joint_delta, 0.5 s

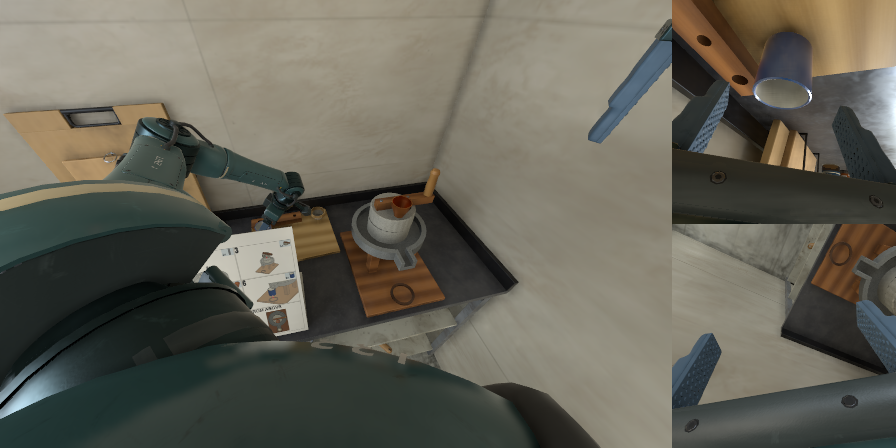R joints 141 19 -109 83 -43 97 -122, 411 -68 572, 0 0 -100, 0 100 0, 110. L joints 83 67 -123 79 -113 72 -42, 377 586 108, -20 51 -84, -93 -38 -1, 84. Torso joints 484. Base. Head 39 45. Camera 92 51 654, 55 45 -71, 63 -77 0

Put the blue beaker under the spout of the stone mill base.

L419467498401521412476492 B500500500
